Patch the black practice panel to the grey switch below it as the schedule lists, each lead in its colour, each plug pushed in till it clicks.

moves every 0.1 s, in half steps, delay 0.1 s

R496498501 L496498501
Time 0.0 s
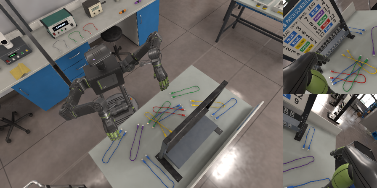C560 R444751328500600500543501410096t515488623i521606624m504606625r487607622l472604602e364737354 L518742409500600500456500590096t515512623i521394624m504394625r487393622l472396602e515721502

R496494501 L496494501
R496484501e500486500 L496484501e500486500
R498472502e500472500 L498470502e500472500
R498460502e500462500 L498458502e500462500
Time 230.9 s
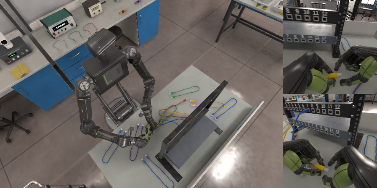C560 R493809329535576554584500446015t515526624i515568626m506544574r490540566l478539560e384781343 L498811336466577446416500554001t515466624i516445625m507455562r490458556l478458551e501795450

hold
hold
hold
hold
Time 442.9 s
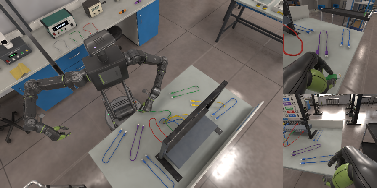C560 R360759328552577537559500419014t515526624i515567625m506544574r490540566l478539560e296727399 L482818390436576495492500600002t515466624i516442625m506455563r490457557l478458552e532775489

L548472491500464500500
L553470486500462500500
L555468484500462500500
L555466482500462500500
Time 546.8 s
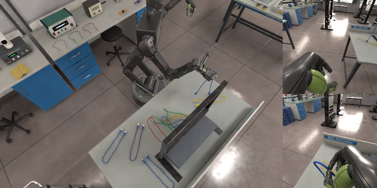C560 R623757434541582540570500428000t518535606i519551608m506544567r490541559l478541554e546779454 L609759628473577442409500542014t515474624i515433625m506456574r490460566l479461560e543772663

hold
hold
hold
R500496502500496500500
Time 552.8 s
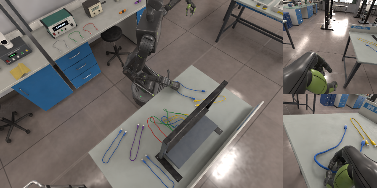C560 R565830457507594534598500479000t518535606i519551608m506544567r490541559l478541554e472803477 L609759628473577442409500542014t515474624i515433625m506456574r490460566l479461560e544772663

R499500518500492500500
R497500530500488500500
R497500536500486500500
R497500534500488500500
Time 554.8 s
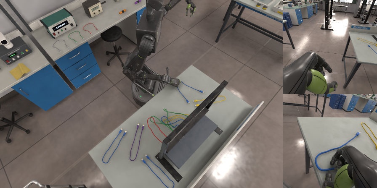C560 R564831467503594534600500491011t517529606i518565608m506544575r490540565l478540559e471803478 L609759628473577442409500542014t515474624i515433625m506456574r490460566l479461560e544772663

Rl500499501
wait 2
R500494498
R500486498
R501472496
R501464496502504498500
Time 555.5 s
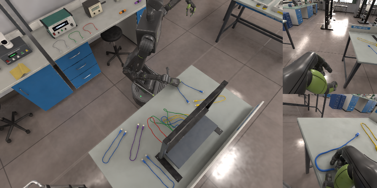C560 R564829467503594534600500491011t517529606i518565608m506544575r490540566l478539560e471803477 L609759628473577442409500542014t515474624i515433625m506456574r490460566l479461560e544772663

R501464492505512497500
R502470488507520497500
R505476483507526495500e496502514
R505480481509530493500e489498508
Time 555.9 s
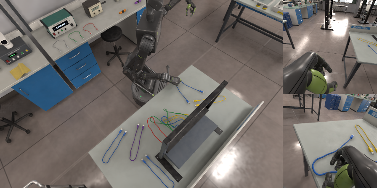C560 R565821465509593537598498480011t517529606i518565608m506544575r490540566l478539560e471803478 L609759628473577442409500542014t515474624i515433625m506456574r490460566l479461560e544772663

R505482481509532493500e488498514
R505480481509534493500e490498515
R507480481511534494500e488496510
R505482481511532494500e487496504
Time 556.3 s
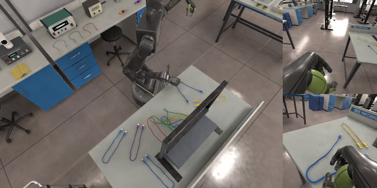C560 R567817461523589539590496457011t517529606i518566608m506544575r490540566l478539560e468803481 L609759628473577442409500542014t515474624i515433625m506456574r490460566l479461560e544772663

R505482481509532493500e487496504
R505482483509534493500e489496506
R507480483509534493500e493498509
R507482483509532493500e497500510
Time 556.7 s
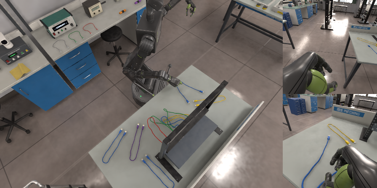C560 R568813458537584539577496436011t517529606i518566608m506544575r490540566l478539560e466802482 L609759628473577442409500542014t515474624i515433625m506456574r490460566l479461560e544772663

R507482481509532493500e500500510
R507482483511532494500e502502510
R507482483509532493500e505504509
R506484485509528495500e505504505
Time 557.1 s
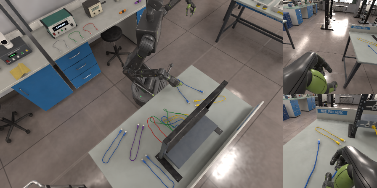C560 R570808454550579535559498419011t517529606i518566608m506544575r490540566l478539560e466803484 L609759628473577442409500542014t515474624i515433625m506456574r490460566l479461560e544772663

R504488488507520497500e504502501
R503492492503514496500e500500498
R501496494e500500498
R499498496500502500500
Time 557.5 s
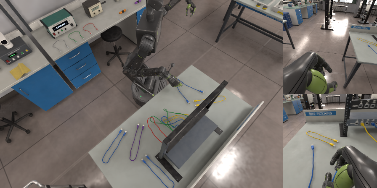C560 R571806452557577530547499412011t517529606i518566608m506544575r490540566l478539560e467803484 L609759628473577442409500542014t515474624i515433625m506456574r490460566l479461560e544772663

hold
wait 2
Rt501497504i499504506
Rt500487514i497516515
Rt501475518i497531517
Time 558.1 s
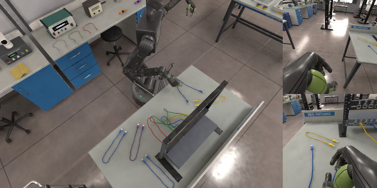C560 R571806452557577530547500412014t518527609i517568612m506544575r490540566l478539560e467803484 L609759628473577442409500542014t515474624i515433625m506456574r490460566l479461560e544772663

Rt500467513i499534509
Rt498472503
Rt497483499i501509498
Rt497492498
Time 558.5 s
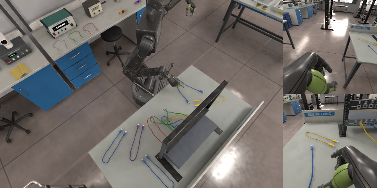C560 R571806452557577530547500412066t517493624i515604624m506544575r490540566l478539560e467803484 L609759628473577442409500542014t515474624i515433625m506456574r490460566l479461560e544772663

hold
R500500498t500509501i500495501
R503500496500504500500t500512501i500489501e502500500
R505502493500512500500t500513501i500487501e506502501
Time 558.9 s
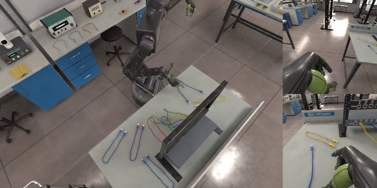C560 R571806452557577530547500411065t515493624i515602625m506544575r490540566l478539560e467803484 L609759628473577442409500542014t515474624i515433625m506456574r490460566l479461560e544772663

R508502487500522500500t500512500i500487500e513506506
R511504483502528500500t500513500i500487500e523510512
R513504480500534500500t500513500i500487500e530512517
R513506478500536500500t500513500i500487500e536512516
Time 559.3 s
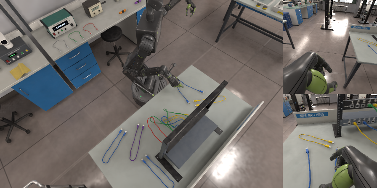C560 R573807449561576520531500405041t515509624i515585625m506544575r490540566l478539560e471805486 L609759628473577442409500542014t515474624i515433625m506456574r490460566l479461560e544772663

R513506478500538500500t500511500i500488500e538512514
R515504478500538500500t500509500i500488500e543512511
R515504480500536500500t500508500i500496500e546512505
R515504480500536502500t500502500i500496500e546510501
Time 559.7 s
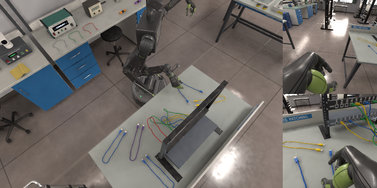C560 R577808444565576502503500400020t515521624i515570625m506544575r490540566l478539560e480807488 L609759628473577442409500542014t515474624i515433625m506456574r490460566l479461560e544772663

R515506480500538502500t500503500e549508497
R515504478500538500500i500497500m500500499l501500500e550506493
R515506478500536500500t501508498i501492498m500500498r500500498l501500498e552506490
R515506478500536500500t500503499i500497499m499500500r499500500l501500500e553504486
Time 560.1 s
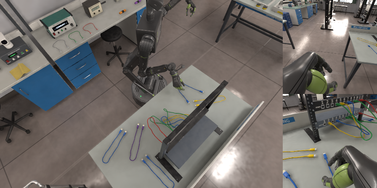C560 R580809439562577485476501403016t515525625i515567625m507544574r490540566l479539560e491809486 L609759628473577442409500542014t515474624i515433625m506456574r490460566l479461560e544772663

R515508480500538500500t499500500i500501500m500500501r500500501e553500484
R515510480500538500500t499497501i499504501m500500501l500500501e553498482
R513514480500536500500e551496483
R513516480500536502500e553496496
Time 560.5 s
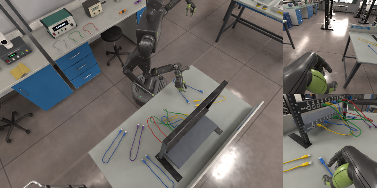C560 R583812434556577468450501413014t515526624i515567625m506544574r490540566l479539560e502808483 L609759628473577442409500542014t515474624i515433625m506456574r490460566l479461560e544772663

R513518480500536502500e557496511
R513518482500536500500e558494515
R513518482500538500500
R513518482500536500500
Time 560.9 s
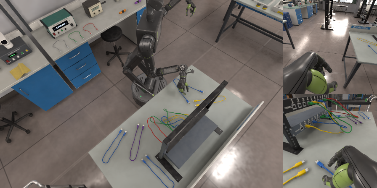C560 R586816429545577454428501430014t515526624i515567625m506544574r490540566l479539560e515807485 L609759628473577442409500542014t515474624i515433625m506456574r490460566l479461560e544772663

R513518482500534500500
R511516481500532500500
R508510487500524500500
R503506492500516500500
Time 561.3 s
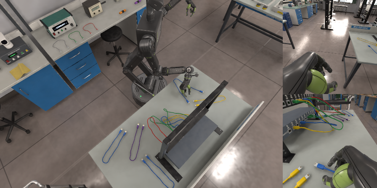C560 R588820425532577445413500450014t515526624i515567625m506544574r490540566l479539560e526804486 L609759628473577442409500542014t515474624i515433625m506456574r490460566l479461560e544772663

R501502496
hold
R498498498
hold
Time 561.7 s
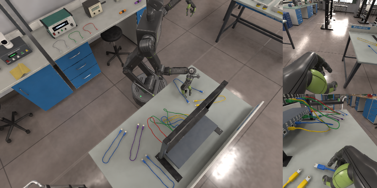C560 R589820424529577443411500454014t515526624i515567625m506544574r490540566l479539560e527803486 L609759628473577442409500542014t515474624i515433625m506456574r490460566l479461560e544772663

hold
hold
hold
R496498499
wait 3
R498504486
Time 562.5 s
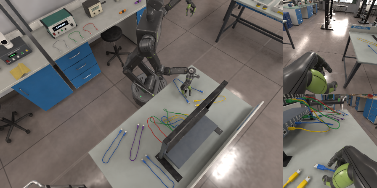C560 R588820424529577443411500454014t515526624i515567625m506544574r490540566l479539560e527803486 L609759628473577442409500542014t515474624i515433625m506456574r490460566l479461560e544772663

R496508473
R494514459
R495522455498500500500
R495524467
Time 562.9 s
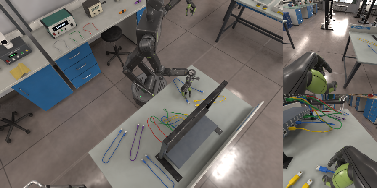C560 R588823418529577443411500455014t515526624i515567625m506544574r490540566l479539560e527803482 L609759628473577442409500542014t515474624i515433625m506456574r490460566l479461560e544772663

R496522483500500500500
R497518495
R498512500
R498506500
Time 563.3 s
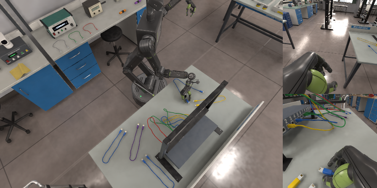C560 R588827415529576443411500455014t515526624i515567625m506544574r490540566l479539560e526803482 L609759628473577442409500542014t515474624i515433625m506456574r490460566l479461560e544772663

Rt499500500
hold
hold
R496500497
R496498497t498504500i500496500
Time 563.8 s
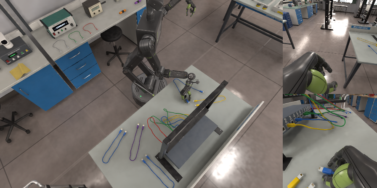C560 R588827415530576443411500454014t516526624i515567625m506544574r490540566l479539560e526803482 L609759628473577442409500542014t515474624i515433625m506456574r490460566l479461560e544772663

R496498497
Rt499505500
Rt499504500i500496500
R498498500t499504500i500496500
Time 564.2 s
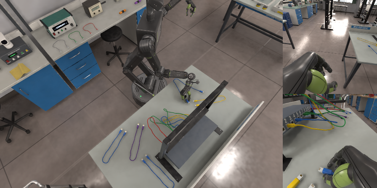C560 R588827415529577443411500454007t516531624i515563625m506543574r490540566l479539560e526803482 L609759628473577442409500542014t515474624i515433625m506456574r490460566l479461560e544772663

Rt499504500i500496500
Rt500504500i501496500
Ri500499500
Rt500504499i501496499m500500499r500500499l500500499
Rt500506498i501494498m500500497r500500497l500500497
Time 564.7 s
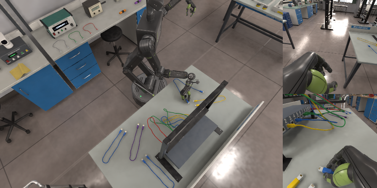C560 R588827415529577443411500454003t515534625i516560626m506543574r490540566l479539560e526803482 L609759628473577442409500542014t515474624i515433625m506456574r490460566l479461560e544772663

Rt500505498
R498502498m500500497r500500497
R498506498m500500497r500501497l501501498
R498510500m500500497
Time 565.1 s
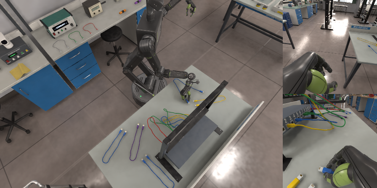C560 R588827415529577443411500455002t516534624i516559625m507544571r490540563l479539557e526803482 L609759628473577442409500542014t515474624i515433625m506456574r490460566l479461560e544772663

R498512500
R498512498t499505499
Ri500494498m500500499r500501499l500500499
Rt498506499i500493498m500500498r499501498l500501498
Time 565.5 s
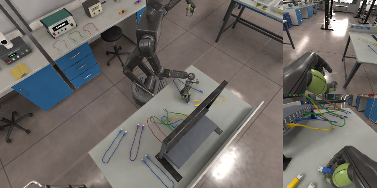C560 R588827415530576442411500455002t517535624i516559625m507544567r490542560l479541554e526803482 L609759628473577442409500542014t515474624i515433625m506456574r490460566l479461560e544772663

Rt498507498i501492498m500500497
Rt498509497i501490497r500501498
R498506498t499514496i502485495m500501498r500501498l500500499
R498502498t499517494i503483493m500501498r500501498l500500498
Rm500501498r500501498
Ri503483494m500500498l500501498e497500493
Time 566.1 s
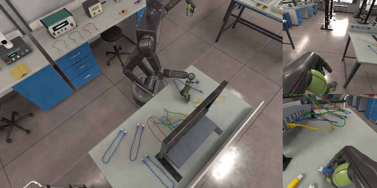C560 R588827415529576443411500454002t516535624i516558625m507545564r490543557l478541552e526803482 L609759628473577442409500542014t515474624i515433625m506456574r490460566l479461560e544772663

Rr500500498
R496502497
R496500497
R496494499
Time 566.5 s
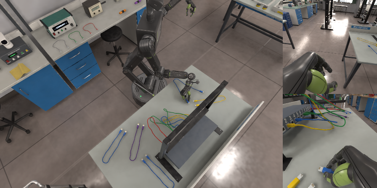C560 R588827415529576443411500454002t516535624i516558625m507545563r490543556l478542551e526803481 L609759628473577442409500542014t515474624i515433625m506456574r490460566l479461560e544772663

R496482497
R495464495t501511497i502488496
R492446489500498500500t501507498i501492497
R480438473500494500500
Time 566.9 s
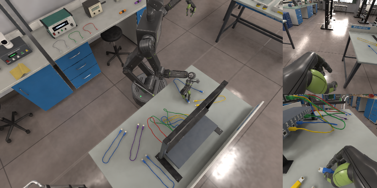C560 R587820414529577443411500454002t514535624i516559626m507545563r490543556l478542551e526803480 L609759628473577442409500542014t515474624i515433625m506456574r490460566l479461560e544772663

R466436456500490500500
R454436442500486500500r500500501l500500501
R449434436500486500500e463500448
R448436431500486500500e462496444
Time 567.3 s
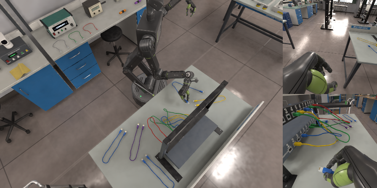C560 R578807403535577446416500446002t515534624i516559625m507545563r490543556l478542551e520803471 L609759628473577442409500542014t515474624i515433625m506456574r490460566l479461560e544772663

R448442429500484500500e464492446
R451460424500484500500e461492452
R456480416500484500500e460490456
R470502417500486500500e468490461
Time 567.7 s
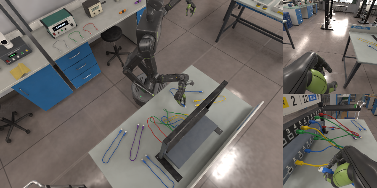C560 R568798387541577450423499436002t515534624i516559625m507545563r490543557l478542552e512801461 L609759628473577442409500542014t515474624i515433625m506456574r490460566l479461560e544772663

R489514424500490498500t502509497l501500500e483488467
R512522435t502511497i502490497
R528522446500498500500t502513496i502488496r500500499
R535524453t501514495i502486495
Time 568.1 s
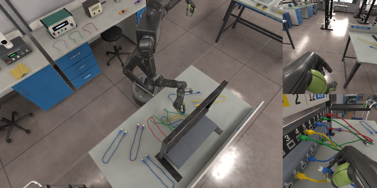C560 R570802372543577453426500432002t516535624i516559625m507545563r490543557l478542551e512798454 L609759627473577442409500542014t515474624i515433625m506456574r490460566l479461560e544772663

R535522459t501515495i502484494l500500499
R527516470t502517494i503483493
R517508482t501517494i503483494
R507502491t501514495i503486495
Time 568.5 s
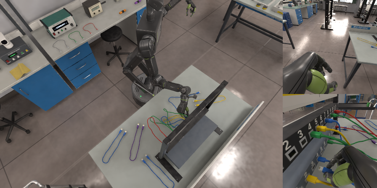C560 R576806365543577453426500432002t516535624i516558625m507545563r490543556l478542551e517795451 L609759627473577442409500542014t515474624i515433625m506456574r490460566l479461560e544772663

R500500498t500509497i501491497r499501500
Rt500507498i501492498
Rl500500501
hold
